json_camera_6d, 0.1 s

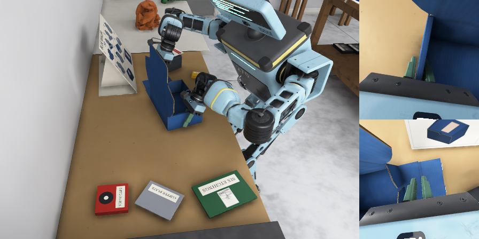R -111 -243 1404, -37 80 48, -39 -60 70, 14. L 19 14 1226, -44 82 38, -37 -55 75, 17. Base. Camera 841, 3 -75 -66
{"right": {"position": [-0.111, -0.243, 1.404], "rotation": [-0.842, -0.072, -0.535, -0.391, -0.601, 0.697], "gripper": 0.014}, "left": {"position": [0.019, 0.014, 1.226], "rotation": [-0.819, -0.192, -0.541, -0.369, -0.546, 0.752], "gripper": 0.017}, "base": [0.000, 0.000, 0.000]}

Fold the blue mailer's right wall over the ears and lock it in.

{"right": {"position": [-0.136, -0.262, 1.456], "rotation": [-0.902, 0.094, -0.422, -0.394, -0.584, 0.710], "gripper": 0.010}, "left": {"position": [0.017, 0.022, 1.233], "rotation": [-0.808, -0.207, -0.552, -0.380, -0.533, 0.756], "gripper": 0.016}, "base": [0.000, 0.000, 0.000]}
